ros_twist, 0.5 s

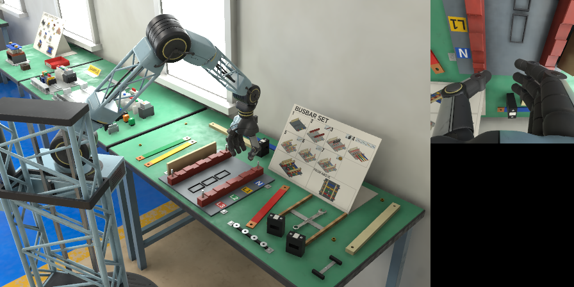R 470 -521 100, 3 4 -100, 57 82 5, 45, tips 0 -35 176, 30 33 178, 0 33 178, -30 34 178. Base. Camera -1123 -823 1066, 84 23 -49, 24 -97 -4

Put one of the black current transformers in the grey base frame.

twist: {linear: {x: 0.205, y: -0.069, z: 0.026}, angular: {x: 0.02, y: 0.00, z: 0.02}}
gripper: {position: 0.046}
thumb: {thumb_x: 0.000, thumb_y: 0.000, thumb_z: 0.000}
index: {index_x: 0.000, index_y: 0.000, index_z: 0.000}
middle: {middle_x: 0.000, middle_y: 0.000, middle_z: 0.000}
ring: {ring_x: 0.000, ring_y: 0.000, ring_z: 0.000}
cmd_vel: {linear: {x: 0.000, y: 0.000}, angular: {z: 0.000}}
